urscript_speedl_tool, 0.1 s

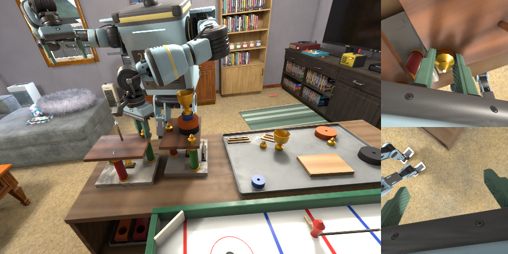R -518 100 800, 19 97 -18, -66 -1 -75, 110. L -206 351 560, 0 100 0, -80 0 60, 26. Base. Camera 1301, -5 52 85, 100 10 0

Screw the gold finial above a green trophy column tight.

speedl(in_tool([0.000, 0.000, 0.000, 0.00, 0.00, 0.00]), a=5) # right
rq_move(0) # right
speedl(in_tool([0.000, 0.000, 0.000, 0.00, 0.00, 0.00]), a=5) # left
rq_move(169) # left
set_base([0.000, 0.000, 0.00])
